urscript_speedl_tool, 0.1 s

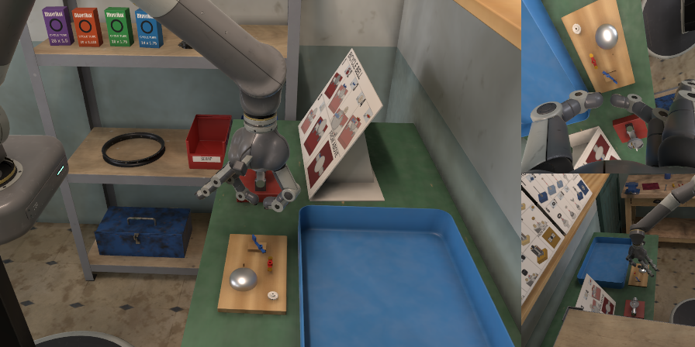R -1 559 772, 0 100 0, -90 0 43, 11, tips 0 -20 157, 30 120 161, 0 13 158, -30 120 161. Camera 1517, 0 53 85, 100 0 0

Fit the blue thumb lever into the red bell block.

speedl(in_tool([0.000, 0.000, 0.000, 0.00, 0.00, 0.00]), a=5)
rq_move(239)
set_thumb([0.000, -0.015, 0.015])
set_index([0.000, 0.033, -0.024])
set_middle([0.000, 0.053, 0.022])
set_ring([0.000, 0.033, -0.024])
